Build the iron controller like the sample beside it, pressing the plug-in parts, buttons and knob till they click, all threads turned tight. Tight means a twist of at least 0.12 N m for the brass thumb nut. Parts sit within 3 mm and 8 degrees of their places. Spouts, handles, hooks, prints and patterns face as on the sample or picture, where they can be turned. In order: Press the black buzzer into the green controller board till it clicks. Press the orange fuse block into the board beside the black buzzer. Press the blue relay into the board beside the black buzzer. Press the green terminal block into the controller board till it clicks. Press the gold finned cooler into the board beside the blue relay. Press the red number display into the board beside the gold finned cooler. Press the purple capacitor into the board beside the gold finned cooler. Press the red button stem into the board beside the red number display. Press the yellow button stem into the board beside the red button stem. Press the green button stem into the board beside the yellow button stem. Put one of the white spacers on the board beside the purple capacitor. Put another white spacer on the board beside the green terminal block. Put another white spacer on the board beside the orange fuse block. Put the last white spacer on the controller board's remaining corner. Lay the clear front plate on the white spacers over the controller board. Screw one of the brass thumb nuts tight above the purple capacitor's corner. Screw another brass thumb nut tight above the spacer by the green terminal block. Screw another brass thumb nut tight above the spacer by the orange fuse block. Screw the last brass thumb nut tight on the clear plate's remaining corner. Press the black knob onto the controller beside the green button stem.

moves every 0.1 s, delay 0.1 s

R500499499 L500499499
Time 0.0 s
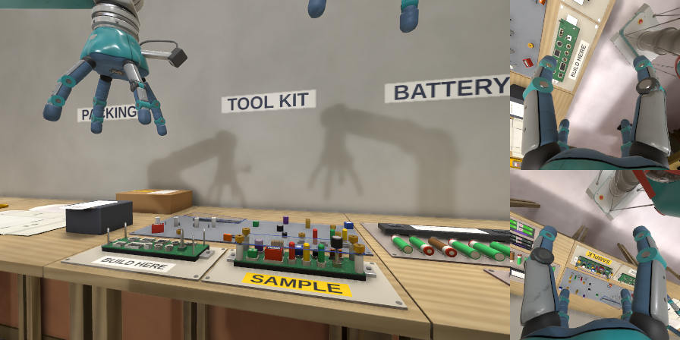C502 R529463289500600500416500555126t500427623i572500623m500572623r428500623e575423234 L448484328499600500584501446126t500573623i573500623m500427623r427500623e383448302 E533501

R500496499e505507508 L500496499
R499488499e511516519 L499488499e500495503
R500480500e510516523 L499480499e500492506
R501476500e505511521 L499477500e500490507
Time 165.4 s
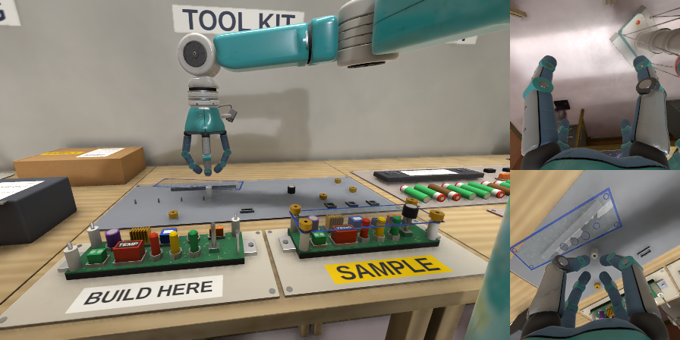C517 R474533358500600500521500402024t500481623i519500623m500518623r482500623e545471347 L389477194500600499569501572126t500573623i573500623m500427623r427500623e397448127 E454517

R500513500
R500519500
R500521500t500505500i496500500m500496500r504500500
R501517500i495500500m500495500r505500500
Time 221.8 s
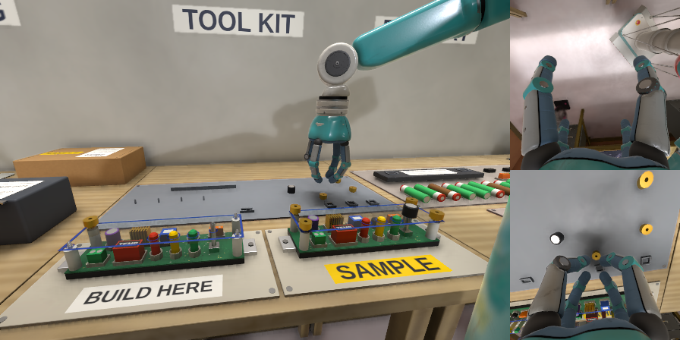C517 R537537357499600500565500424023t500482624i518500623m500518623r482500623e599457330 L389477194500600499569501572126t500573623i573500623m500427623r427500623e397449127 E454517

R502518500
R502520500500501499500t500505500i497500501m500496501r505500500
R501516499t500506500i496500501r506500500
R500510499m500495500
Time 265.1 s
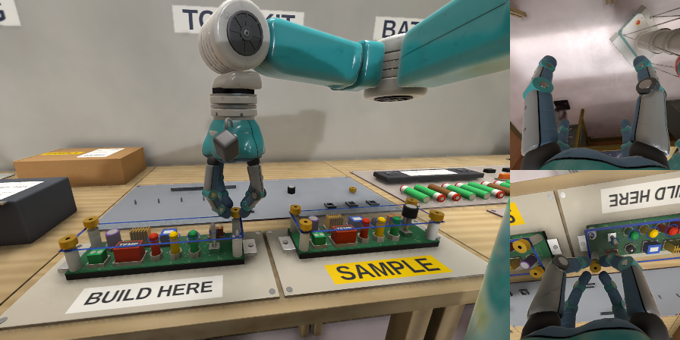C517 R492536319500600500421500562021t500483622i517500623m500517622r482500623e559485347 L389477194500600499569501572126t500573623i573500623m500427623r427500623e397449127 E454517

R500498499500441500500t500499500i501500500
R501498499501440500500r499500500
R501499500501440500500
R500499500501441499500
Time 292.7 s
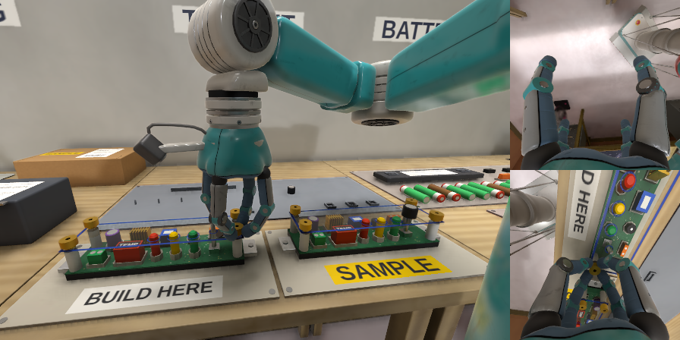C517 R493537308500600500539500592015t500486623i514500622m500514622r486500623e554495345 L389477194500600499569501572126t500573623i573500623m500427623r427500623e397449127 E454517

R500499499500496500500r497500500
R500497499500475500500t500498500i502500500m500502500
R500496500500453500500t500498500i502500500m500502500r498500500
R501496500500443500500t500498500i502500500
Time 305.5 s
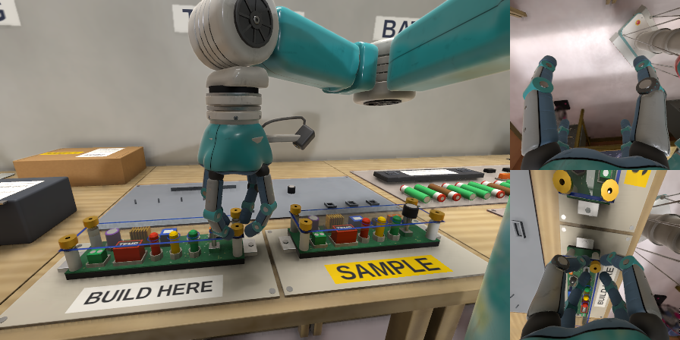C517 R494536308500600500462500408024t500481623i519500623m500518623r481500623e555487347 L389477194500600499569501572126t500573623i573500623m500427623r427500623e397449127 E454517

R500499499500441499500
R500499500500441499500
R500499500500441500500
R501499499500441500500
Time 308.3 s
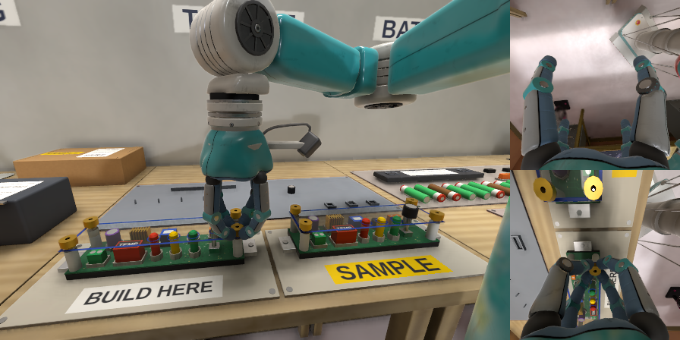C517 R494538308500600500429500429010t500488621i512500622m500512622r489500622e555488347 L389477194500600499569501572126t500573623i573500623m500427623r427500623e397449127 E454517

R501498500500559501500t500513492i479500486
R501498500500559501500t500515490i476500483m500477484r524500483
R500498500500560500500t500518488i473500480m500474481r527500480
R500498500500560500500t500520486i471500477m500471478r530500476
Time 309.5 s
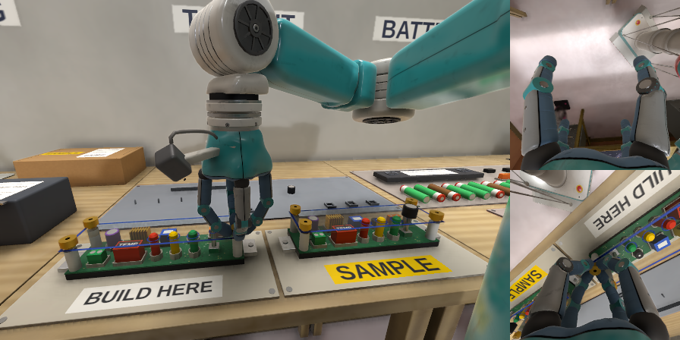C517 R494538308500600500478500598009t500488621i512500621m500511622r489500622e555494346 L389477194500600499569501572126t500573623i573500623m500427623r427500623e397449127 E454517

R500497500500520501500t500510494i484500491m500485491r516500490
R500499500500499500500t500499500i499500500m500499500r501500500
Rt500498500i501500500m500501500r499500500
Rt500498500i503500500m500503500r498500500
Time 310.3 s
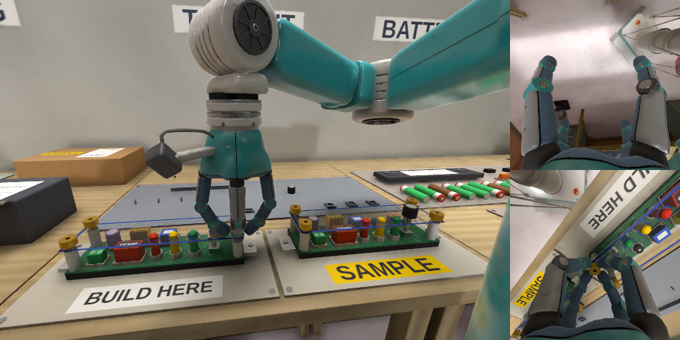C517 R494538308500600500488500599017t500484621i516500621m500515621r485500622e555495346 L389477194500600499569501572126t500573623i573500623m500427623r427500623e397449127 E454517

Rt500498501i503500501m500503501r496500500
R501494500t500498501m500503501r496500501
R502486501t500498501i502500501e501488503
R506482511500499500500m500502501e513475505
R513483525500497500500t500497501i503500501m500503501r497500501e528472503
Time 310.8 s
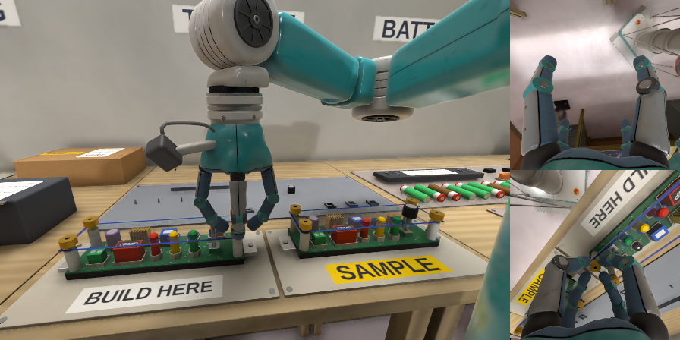C517 R494535308500600500488500599022t500482622i518500622m500518622r482500623e555492346 L389477194500600499569501572126t500573623i573500623m500427623r427500623e397449127 E454517

R519488537500495500500t500497500i503500500m500504500r497500500
R522493543500493500500t500497500i503500500m500503500
R523497546500491500500
R523498547500490500500
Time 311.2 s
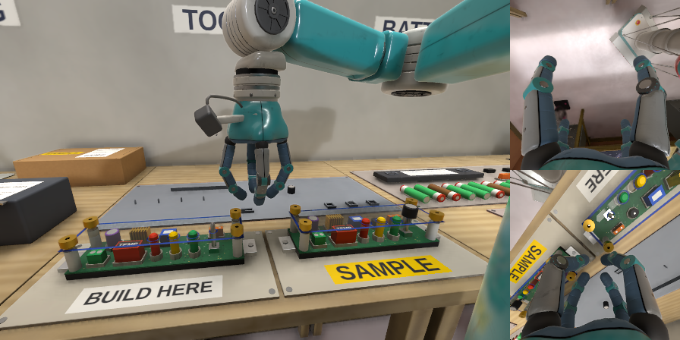C517 R501530323500600500481500598028t500479623i521500623m500521623r479500623e570482346 L389477194500600499569501572126t500573623i573500623m500427623r427500623e397449127 E454517

R523498547500490500500
R523499547500490500500
R522499547501490500500
R522499546501490500500
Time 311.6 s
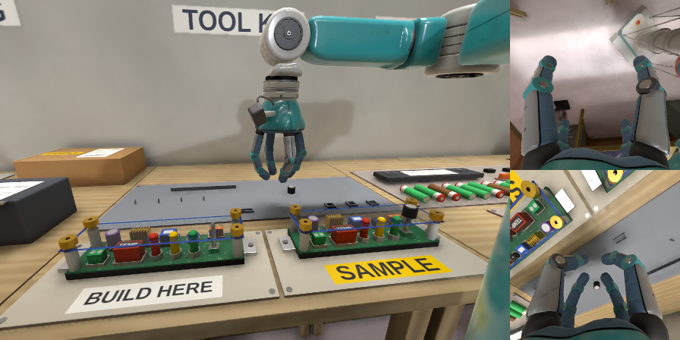C517 R511530344500600499467501594030t500478623i522500623m500521623r478500623e584476342 L389477194500600499569501572126t500573623i573500623m500427623r427500623e397449127 E454517

R521502543500492500500
R519507539500494500500
R513511527501496500500
R507513513
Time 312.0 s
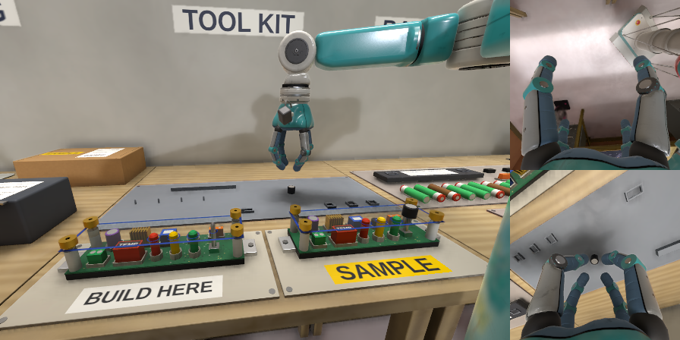C517 R520532363500600499456501590030t500478623i522500623m500521623r478500623e589474340 L389477194500600499569501572126t500573623i573500623m500427623r427500623e397449127 E454517

R502509503
hold
hold
hold
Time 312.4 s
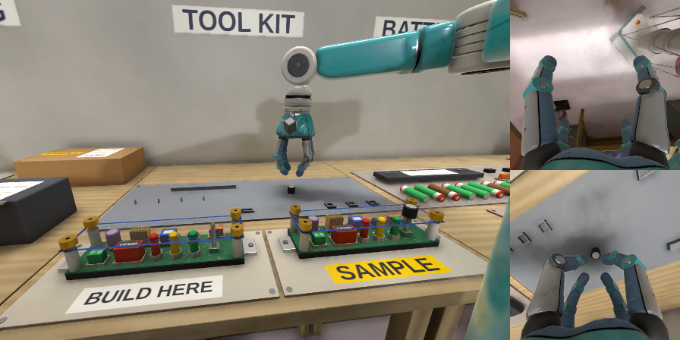C517 R522536367500600500455500589030t500478623i522500623m500521623r478500623e589475339 L389477194500600499569501572126t500573623i573500623m500427623r427500623e397449127 E454517

hold
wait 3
R500506500
R500513500
R500519499
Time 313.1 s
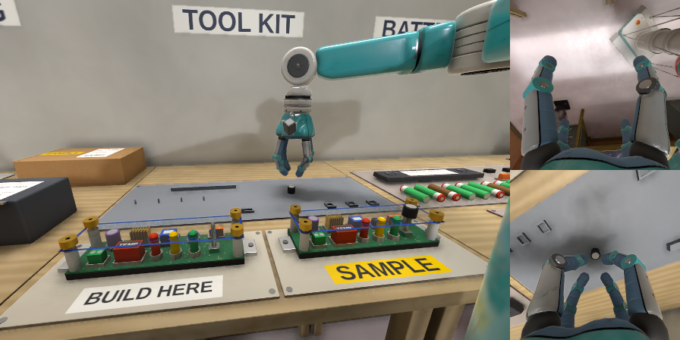C517 R521537367500600500455500589030t500478623i522500623m500521623r478500623e589476340 L389477194500600499569501572126t500573623i573500623m500427623r427500623e397449127 E454517

R499521499t500504500i496500500m500497500r504500500
R499517499t500511500i489500500m500489500r511500500
R500510500t500511500i489500500r511500500
R501504500t500503499i495500498m500495498r505500498
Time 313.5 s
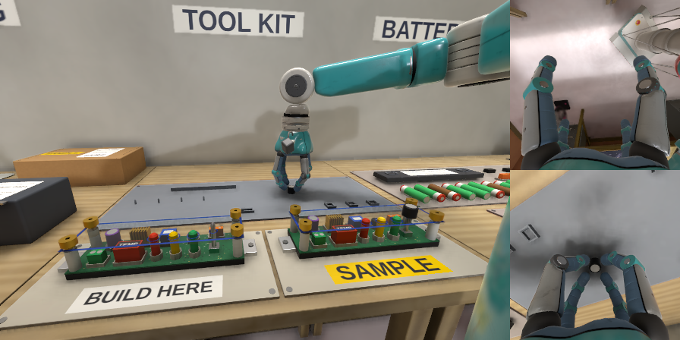C517 R521546366500600500455500589024t500482623i519500623m500519623r481500623e588480340 L389477194500600499569501572126t500573623i573500623m500427623r427500623e397449127 E454517

Rt500508495i487500493m500487493r513500493
Rt500515490i478500485m500477485r523500485
Rt500520487i472500480m500472480r529500480
Rr527500481
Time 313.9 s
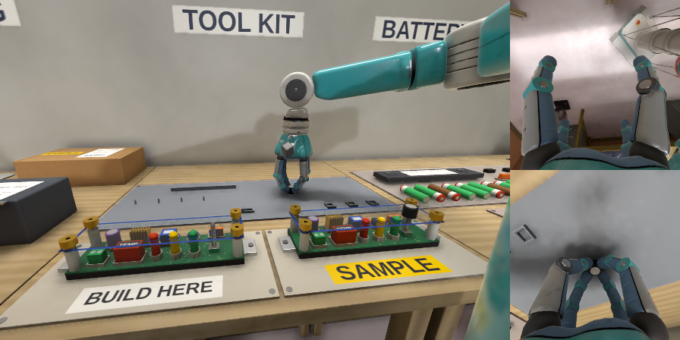C517 R521547366500600500455500589014t500487622i513500622m500514622r486500622e588480340 L389477194500600499569501572126t500573623i573500623m500427623r427500623e397449127 E454517

Rm500473481
hold
hold
R500491500
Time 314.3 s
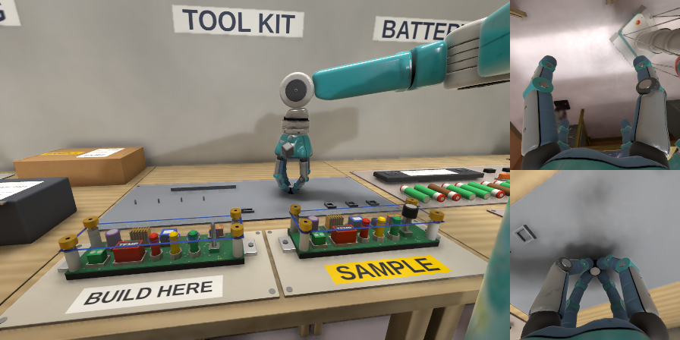C517 R521547366500600500455500589013t500487622i513500622m500513622r487500622e588480340 L389477194500600499569501572126t500573623i573500623m500427623r427500623e397449127 E454517

R500482499
R499472496500499500500
R495465492500497500500
R488465480500495500500
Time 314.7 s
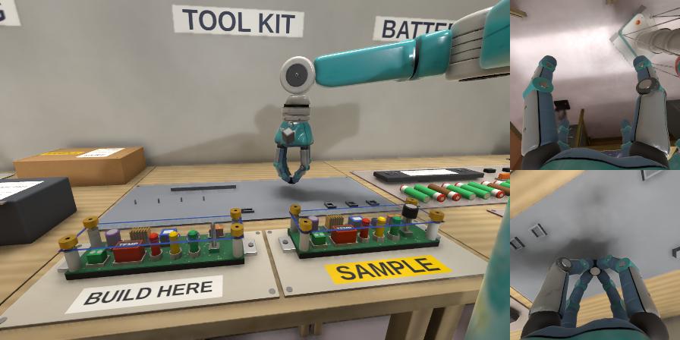C517 R520539365500600500454500589013t500487622i513500622m500513622r487500622e588477340 L389477194500600499569501572126t500573623i573500623m500427623r427500623e397449127 E454517

R481472469500494499500e491492504 Le500500500
R476483462500493499500
R473492458500492500500
R473498456499491500500
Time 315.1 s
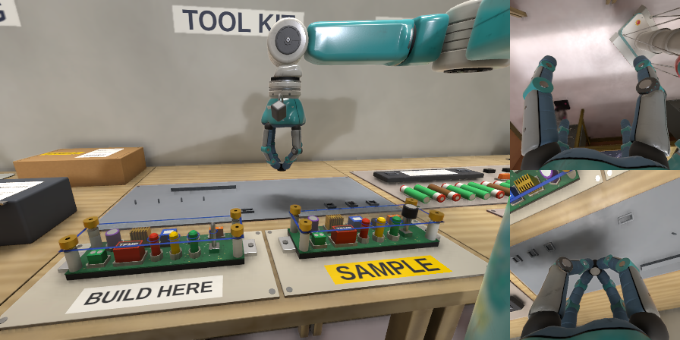C517 R512529351501600500445500584013t500487622i513500622m500513622r487500622e585474341 L389477194500600499569501572126t500573623i573500623m500427623r427500623e397449127 E454517

R473499456499491500500
R473499457500491500500
R473499457500492501500
R473499457500492501500
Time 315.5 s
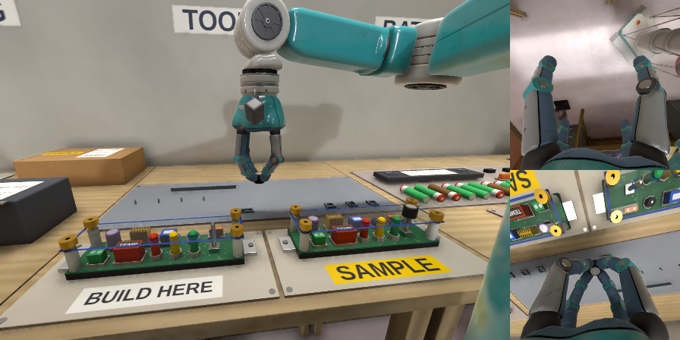C517 R500529332500600500434500575013t500487622i513500622m500513622r487500622e572480345 L389477194500600499569501572126t500573623i573500623m500427623r427500623e397449127 E454517

R474500457500493500500
R476502460499495500500
R479504467499496500500
R486507478
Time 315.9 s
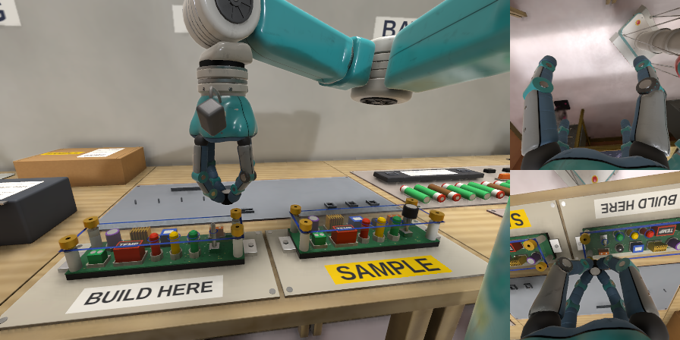C517 R488529314500600500427500569013t500487622i513500622m500513622r487500622e554486347 L389477194500600499569501572126t500573623i573500623m500427623r427500623e397449127 E454517

R493509488
R498505495i474499482r527499481
R500501499
hold
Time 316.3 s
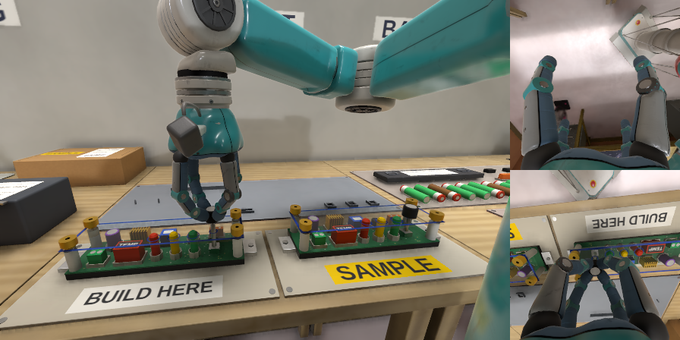C517 R485533310500600500427500568013t500487622i513500622m500513622r487500622e547490346 L389477194500600499569501572126t500573623i573500623m500427623r427500623e397449127 E454517

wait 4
R501499499t500526480i465499469m500464469r536499468
R501500499t500528478i463499466m500462465r538499464
Rt500528477i463499465m500462464r538499463
R501500499i463499465r538499463
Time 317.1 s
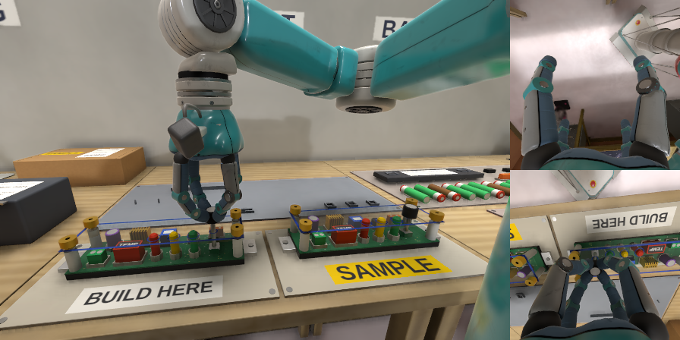C517 R485533310500600499427501568012t500488621i513500621m500513621r487500622e547490346 L389477194500600499569501572126t500573623i573500623m500427623r427500623e397449127 E454517

R501501499i463499465r538499463
R500502500i463499465r538499463
R500502500i463499465r538499463
R500503500501500500500
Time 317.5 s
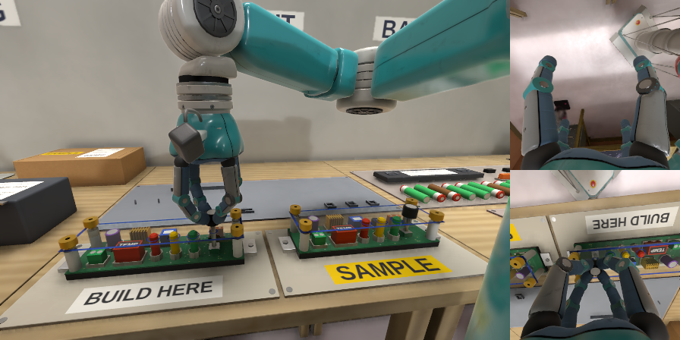C517 R485534310500600499427501568012t500488621i513500621m500513621r487500622e547490346 L389477194500600499569501572126t500573623i573500623m500427623r427500623e397449127 E454517

R501503499
R501503499
R500503500
R500504500
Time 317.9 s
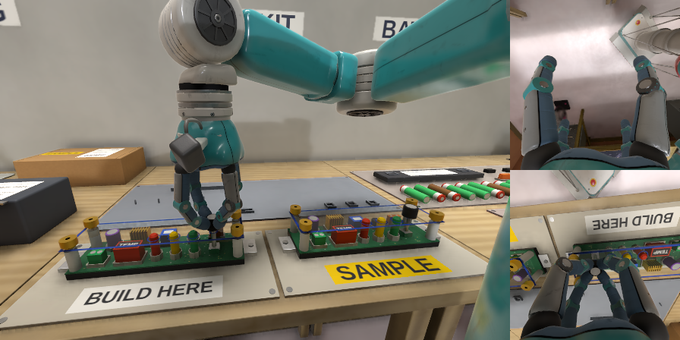C517 R486536310500600500427500568012t500488621i513500621m500513621r487500622e547491346 L389477194500600499569501572126t500573623i573500623m500427623r427500623e397449127 E454517

R501504499
R501505500
hold
hold
R501506500
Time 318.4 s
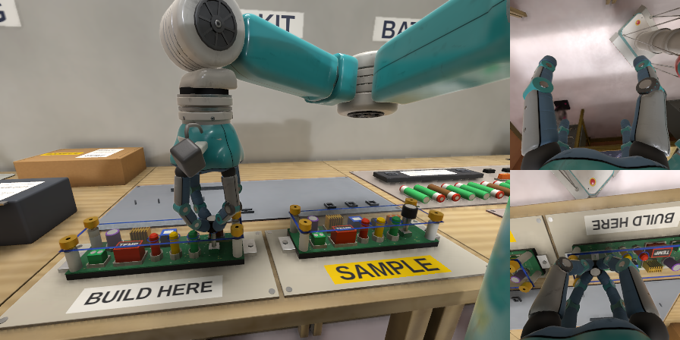C517 R485536310500600501427499568012t500488621i512500621m500513621r488500621e548492346 L389477194500600499569501572126t500573623i573500623m500427623r427500623e397449127 E454517

R501508500
R501510500
R501511500t500527478i462500464r538500464
R501513500
R502514500
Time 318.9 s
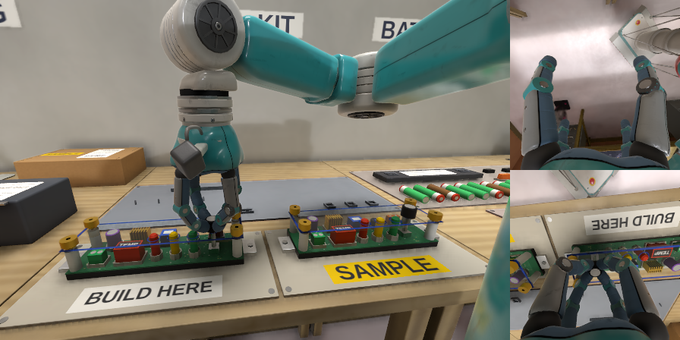C517 R485537310499600501427499568011t500488621i512500621m500513621r487500621e548492346 L389477194500600499569501572126t500573623i573500623m500427623r427500623e396449127 E454517

hold
hold
R501505500
R501500500500500500500t500521485i469500476m500469476r531500476
R501499500t500508496i488500494m500488494r512500494
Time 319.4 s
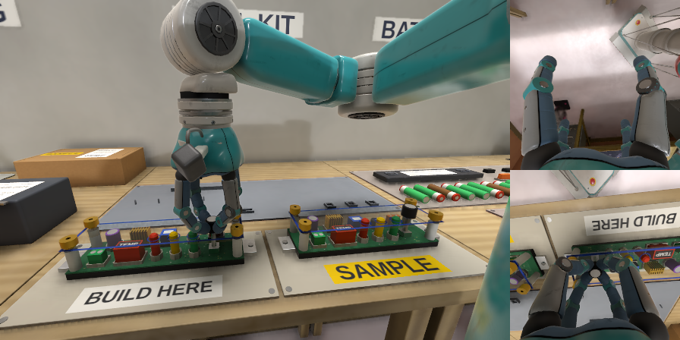C517 R485537310500600501426499568011t500488620i512500621m500513621r488500621e548492346 L389477194500600499569501572126t500573623i573500623m500427623r427500623e397449127 E454517

Rt500499500i499500500m500500501r500500501
Rt500498500i501500500m500501500r499500500
Rt500498499i502500499m500502499r498500499
Ri501500499m500501499r499500499
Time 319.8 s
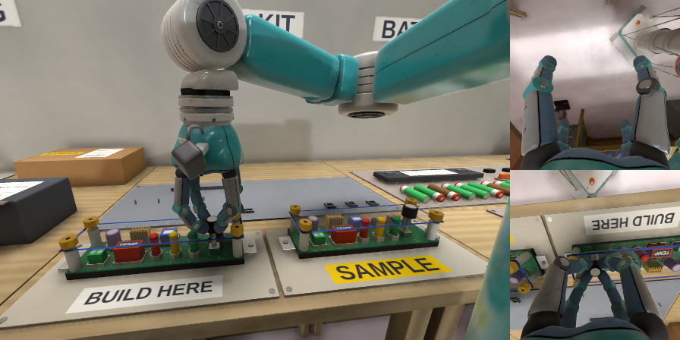C517 R485537310499600501426499568016t500486621i515500622m500515622r485500622e548492346 L389477194500600499569501572126t500573623i573500623m500427623r427500623e397449127 E454517

hold
hold
R500499499
R500492499
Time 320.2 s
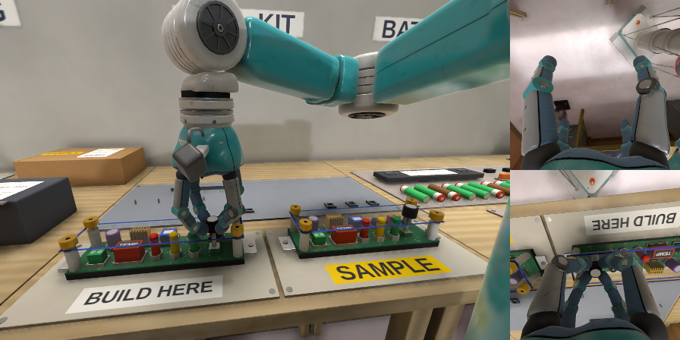C517 R486537310499600501426499568018t500485620i516500621m500516621r485500621e548492346 L389477194500600499569501572126t500573623i573500623m500427623r427500623e397449127 E454517

R500483500
R502472501e500477504
R505464504t500495502i505500501m500505501r494500501e505465505
R511462513t500484502i515500501m500515501r485500501e516466504
